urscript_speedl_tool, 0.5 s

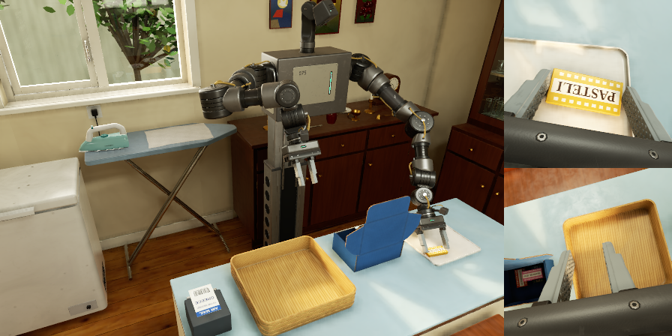R 169 565 982, 20 83 -52, -93 0 -37, 34. L 715 949 1112, 15 73 -67, -97 0 -23, 84. Base. Camera 1795, -1 47 89, 100 1 0

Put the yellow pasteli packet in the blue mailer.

speedl(in_tool([0.000, 0.000, 0.000, 0.00, 0.00, 0.00]), a=5) # right
rq_move(176) # right
speedl(in_tool([0.027, 0.028, -0.119, 0.05, 0.00, -0.05]), a=5) # left
rq_move(72) # left
set_base([0.000, 0.000, 0.000])
